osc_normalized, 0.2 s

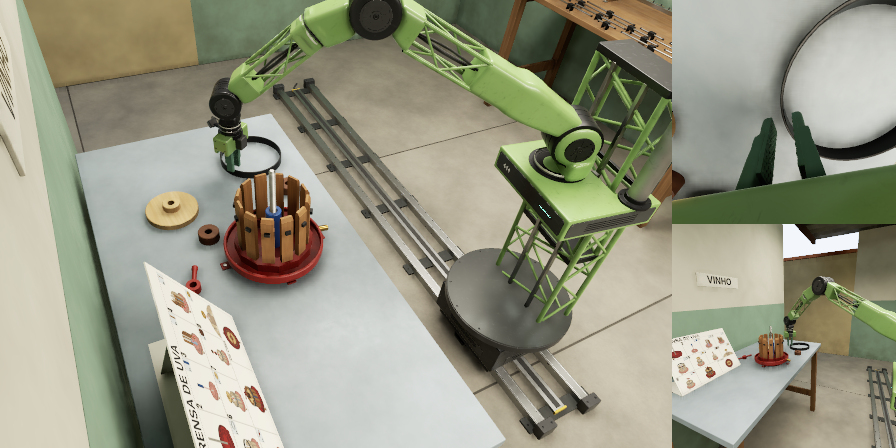R 990 -306 829, 0 0 -100, -68 -74 0, 22. Base. Camera 1133 938 1819, -26 -66 -70, -95 31 7

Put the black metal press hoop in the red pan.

[0.003, -0.004, -0.087, 0.000, 0.000, 0.000, 0.58, 0.000, 0.000, 0.000]
